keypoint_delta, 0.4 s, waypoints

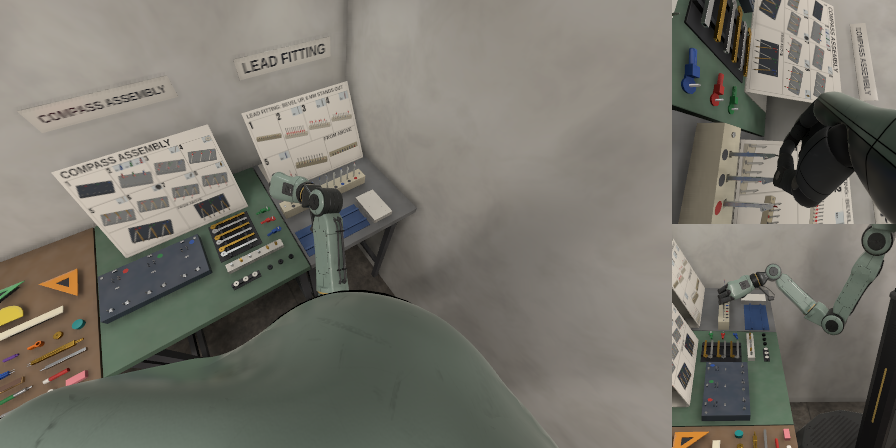R -163 619 567, -5 64 77, -98 -19 9, 0, tips 22 49 129, 25 62 130, 8 52 81, -13 50 72. Base. Head 14 56. Camera 1531, 0 83 56, 100 0 0

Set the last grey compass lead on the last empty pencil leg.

R502500502504501499495500500t501502499i500498500m500500500r500500500 B500500500 E499500
